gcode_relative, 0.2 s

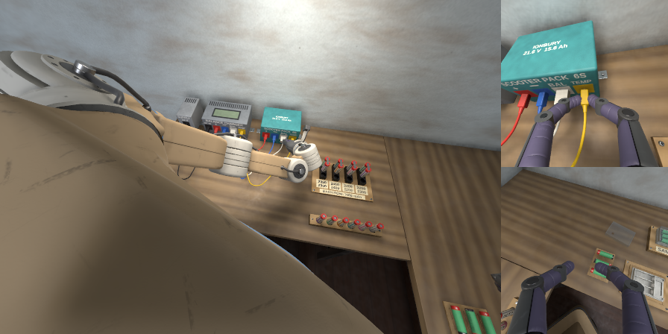R 424 -380 1018, 52 -37 -77, -58 -82 0, 31, tips 0 -24 146, 0 24 146. L 532 273 877, 54 54 -65, 59 -79 -16, 6, tips 0 12 145, 0 -11 145. Base. Head 45 60. Camera 60 44 1512, 35 36 -86, 71 -70 0

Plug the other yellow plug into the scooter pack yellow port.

T1 G91 G1 X0.0 Y0.0 Z0.0 A0.0 B0.0 C0.0 S31.4
T2 G91 G1 X5.7 Y4.1 Z-0.2 A0.0 B0.0 C0.0 S0.0
T2 M100 (thumb) 0.0 -7.1 -7.0
T2 M100 (index) 0.0 7.3 -11.4
